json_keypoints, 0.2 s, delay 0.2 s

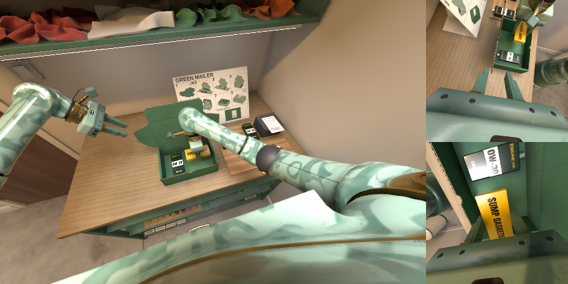R 451 -55 964, -1 -1 -100, 100 0 -1, 52. L 539 196 1110, 2 -61 -79, -100 0 -2, 35. Base. Camera 97 -22 1515, 57 -18 -80, -30 -95 0
{"right": {"points": [451.9, -53.9, 1084.0, 414.9, -55.1, 964.3, 487.3, -55.0, 963.7]}, "left": {"points": [536.5, 268.5, 1205.4, 511.2, 195.4, 1109.6, 566.0, 195.7, 1110.6]}, "base": [0.0, 0.0, 0.000]}

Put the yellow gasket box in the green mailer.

{"right": {"points": [451.9, -54.3, 1056.5, 419.8, -55.3, 936.7, 482.3, -55.3, 936.3]}}
